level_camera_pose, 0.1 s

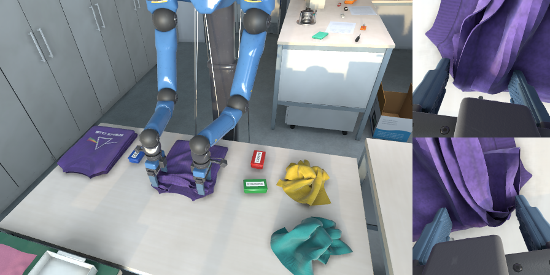R -281 878 830, -1 100 0, -31 0 -95, 82. L -79 879 770, 0 100 0, 32 0 95, 76. Base. Camera 1713, -5 63 78, 100 8 0
R430720458499600500469500405082 L480720443500600500532500595076 B500500500

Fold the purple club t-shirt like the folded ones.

R429720456499600500469500405072 L480720441500600500532500595069
